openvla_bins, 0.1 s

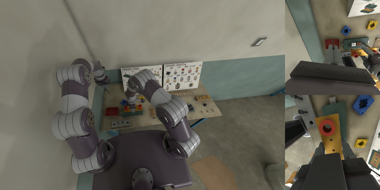R -84 116 846, 0 57 82, -13 -82 56, 56. L -299 -60 783, 0 56 83, 98 15 -9, 4. Camera 890, 0 -57 -82

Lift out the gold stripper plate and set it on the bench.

132 133 125 128 128 128 124 128 128 128 128 128 128 0
